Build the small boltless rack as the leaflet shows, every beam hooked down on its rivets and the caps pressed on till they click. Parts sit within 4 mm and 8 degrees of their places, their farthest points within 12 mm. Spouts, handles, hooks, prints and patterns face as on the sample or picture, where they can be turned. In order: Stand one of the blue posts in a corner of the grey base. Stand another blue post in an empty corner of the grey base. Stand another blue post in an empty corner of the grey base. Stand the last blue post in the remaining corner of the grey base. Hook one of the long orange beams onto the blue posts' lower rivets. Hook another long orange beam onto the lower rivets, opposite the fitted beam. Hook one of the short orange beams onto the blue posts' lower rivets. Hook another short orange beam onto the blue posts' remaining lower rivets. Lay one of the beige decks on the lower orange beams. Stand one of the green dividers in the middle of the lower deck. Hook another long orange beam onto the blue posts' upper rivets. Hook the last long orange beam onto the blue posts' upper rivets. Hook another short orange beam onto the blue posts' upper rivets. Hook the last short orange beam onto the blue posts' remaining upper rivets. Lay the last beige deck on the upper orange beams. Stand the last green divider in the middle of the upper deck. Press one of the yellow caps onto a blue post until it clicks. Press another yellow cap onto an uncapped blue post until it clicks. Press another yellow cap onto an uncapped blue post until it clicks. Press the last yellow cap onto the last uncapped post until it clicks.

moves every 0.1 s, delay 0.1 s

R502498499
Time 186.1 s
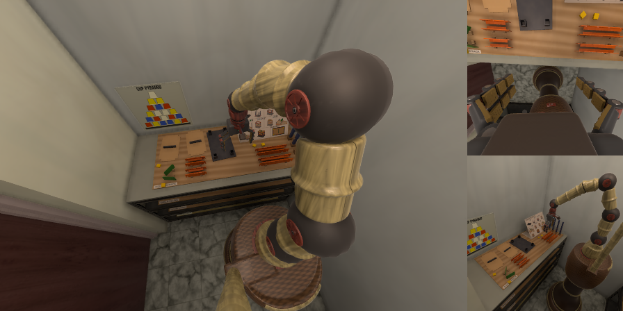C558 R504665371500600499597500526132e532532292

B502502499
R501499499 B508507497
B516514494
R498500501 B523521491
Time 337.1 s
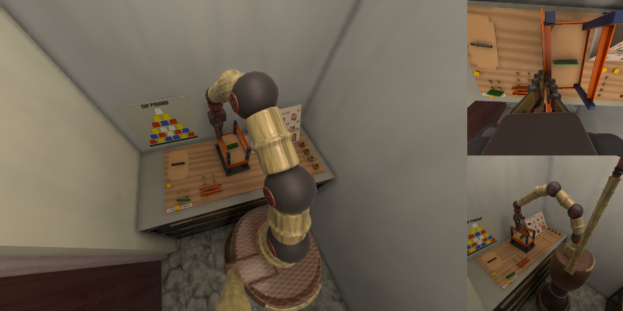C558 R478687405501600494594501534002e513559329

R502505500
R501505500
R501504501
R500503502
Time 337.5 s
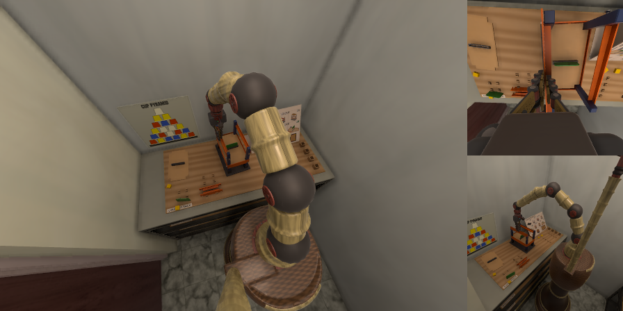C558 R478690405502600494594501533002e513560330

R501503501502500501500
R502505499503500501500
R503505497504500501500
R503506497504500501500
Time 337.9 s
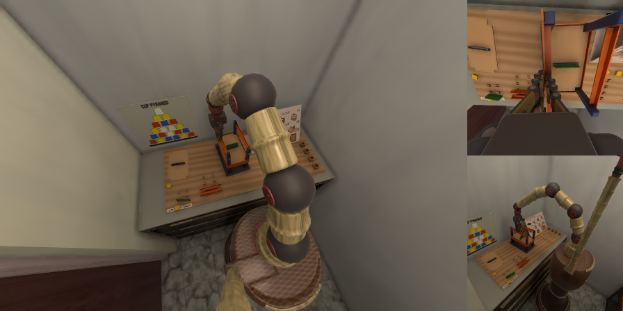C558 R478692406500600497594500533002e513560329

R503511498
R503515498
R504519495
R505518492
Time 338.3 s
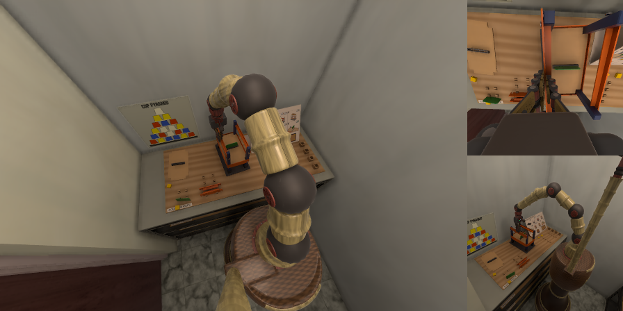C558 R478695407500600500594500534002e512561331

R505513492
R504509492
hold
hold
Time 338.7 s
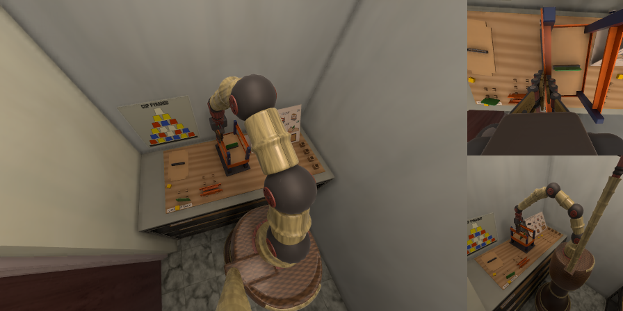C558 R479697406500600501594500534002e513561329

R504518493
R504526493
R505525492
R505516491
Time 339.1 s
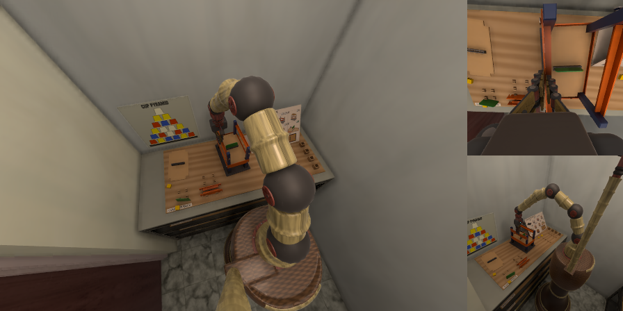C558 R479700406499600501594500534002e512563331

R506515488
R506515487
R506515487
hold
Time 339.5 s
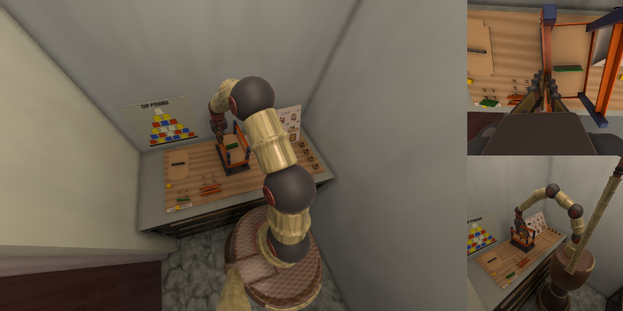C558 R479700406499600501594500533002e512563331

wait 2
R505511491
R504507494
R503503496
R502500498498500500514
R501499499
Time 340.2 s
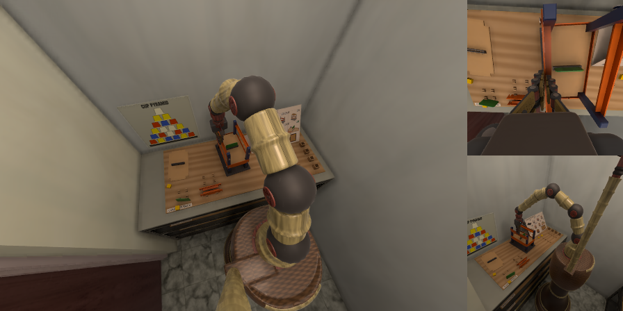C558 R479700405499600501594500534002e512562330

hold
hold
hold
hold
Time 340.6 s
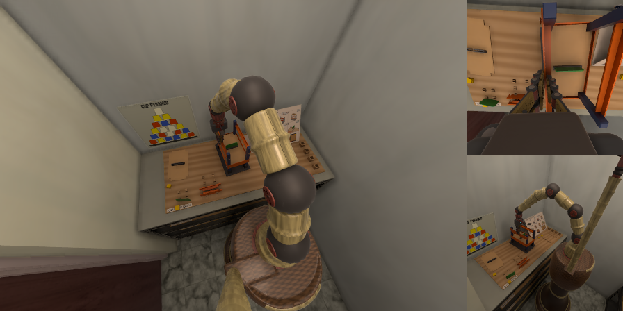C558 R479700405499600500594501534012e512563331

hold
R502498499
R502497499
R502492499
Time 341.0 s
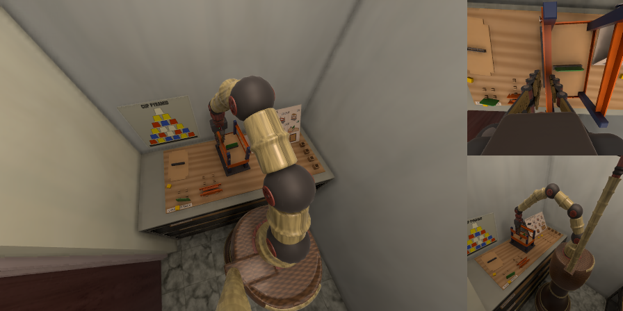C558 R479700405499600500594501534020e512563331

R501485499
R501474498
R501466495500498500500
R499463488500493500500
